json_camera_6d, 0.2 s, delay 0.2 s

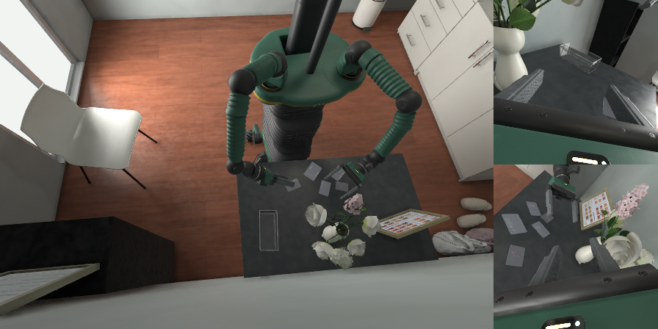R 181 75 1121, 86 27 42, 35 29 -89, 50. L 438 115 1283, -81 59 3, -56 -77 30, 110. Base. Camera 2105, 3 -38 -93
{"right": {"position": [0.181, 0.075, 1.121], "rotation": [0.363, -0.918, -0.161, 0.347, 0.294, -0.891], "gripper": 0.050}, "left": {"position": [0.438, 0.115, 1.283], "rotation": [-0.196, -0.223, -0.955, -0.560, -0.774, 0.296], "gripper": 0.110}, "base": [0.000, 0.000, 0.000]}

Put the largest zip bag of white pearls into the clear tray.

{"right": {"position": [0.225, 0.059, 1.189], "rotation": [0.549, -0.760, -0.347, 0.204, 0.525, -0.826], "gripper": 0.050}, "left": {"position": [0.438, 0.115, 1.283], "rotation": [-0.197, -0.223, -0.955, -0.560, -0.774, 0.296], "gripper": 0.110}, "base": [0.000, 0.000, 0.000]}
